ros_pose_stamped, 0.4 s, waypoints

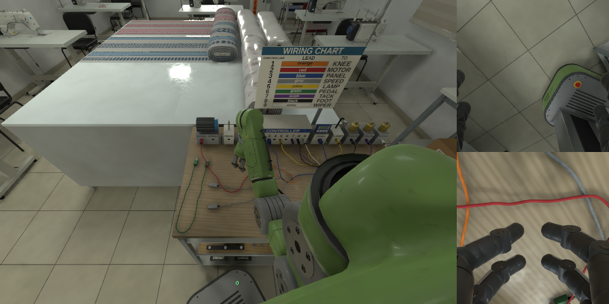R 475 -329 75, 1 4 -100, -41 91 3, 16, tips 19 -16 147, 18 16 146, -18 16 147, -18 -16 147. L 299 499 26, 0 0 -100, 38 -93 0, 126, tips 18 74 147, 18 -74 147, -18 -74 147, -18 74 147. Base. Head -30 50. Camera 99 -38 719, 56 -32 -76, -50 -87 0
right_pose: {position: {x: 0.4746, y: -0.3294, z: 0.0751}, orientation: {x: -0.212, y: 0.977, z: 0.017, w: 0.007}}
right_gripper: {position: 0.0160}
right_thumb: {thumb_x: 0.0186, thumb_y: -0.0157, thumb_z: 0.1469}
right_index: {index_x: 0.0184, index_y: 0.0163, index_z: 0.1464}
right_middle: {middle_x: -0.0184, middle_y: 0.0162, middle_z: 0.1469}
right_ring: {ring_x: -0.0184, ring_y: -0.0157, ring_z: 0.1469}
left_pose: {position: {x: 0.2991, y: 0.4994, z: 0.0258}, orientation: {x: -0.981, y: -0.193, z: 0.002, w: 0.002}}
left_gripper: {position: 0.1261}
left_thumb: {thumb_x: 0.0184, thumb_y: 0.0740, thumb_z: 0.1466}
left_index: {index_x: 0.0184, index_y: -0.0741, index_z: 0.1465}
left_middle: {middle_x: -0.0184, middle_y: -0.0741, middle_z: 0.1465}
left_ring: {ring_x: -0.0184, ring_y: 0.0741, ring_z: 0.1465}
base: {forward: 0.0000, left: 0.0000, turn_left: 0.000}
head: {pan: -0.524, tilt: 0.868}

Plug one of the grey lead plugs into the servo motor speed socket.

right_pose: {position: {x: 0.4634, y: -0.2088, z: 0.0578}, orientation: {x: -0.451, y: 0.892, z: 0.008, w: 0.016}}
right_gripper: {position: 0.0162}
right_thumb: {thumb_x: 0.0186, thumb_y: -0.0159, thumb_z: 0.1469}
right_index: {index_x: 0.0184, index_y: 0.0162, index_z: 0.1465}
right_middle: {middle_x: -0.0184, middle_y: 0.0162, middle_z: 0.1468}
right_ring: {ring_x: -0.0184, ring_y: -0.0163, ring_z: 0.1468}
left_pose: {position: {x: 0.2991, y: 0.4997, z: 0.0256}, orientation: {x: -0.981, y: -0.193, z: 0.002, w: 0.001}}
base: {forward: -0.0001, left: 0.0000, turn_left: 0.000}
